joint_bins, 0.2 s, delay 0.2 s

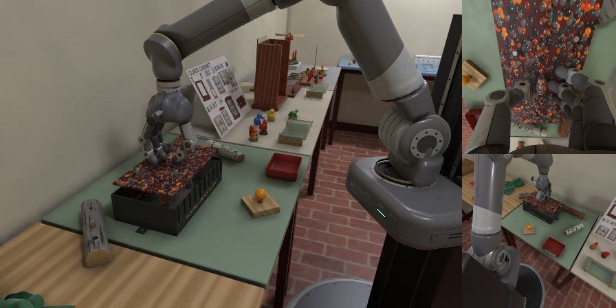R joints 11 29 -12 91 -13 72 -14, 606 -202 138, 0 0 -100, 86 -52 0, 21, tips 0 -17 176, 30 40 178, 0 27 177, -30 40 178. Torso joints 624. Base. Camera 618 625 528, -18 -89 -43, -98 19 2

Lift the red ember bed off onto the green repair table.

120 120 129 139 128 123 138 10 128 128 128 128 128 128 128 128 128 128 128 128 128 128 128 128
